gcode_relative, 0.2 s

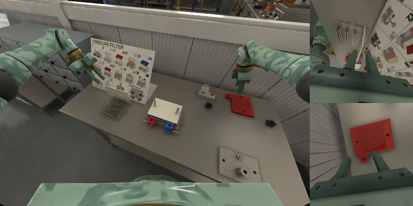R 585 -491 90, -12 -32 -94, -94 34 0, 60. L 580 291 154, -19 -50 -85, 93 -38 1, 26. Base. Head 0 52. Camera 144 0 511, 61 0 -79, 0 -100 0

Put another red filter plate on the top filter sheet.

T1 G91 G1 X1.9 Y3.8 Z-10.7
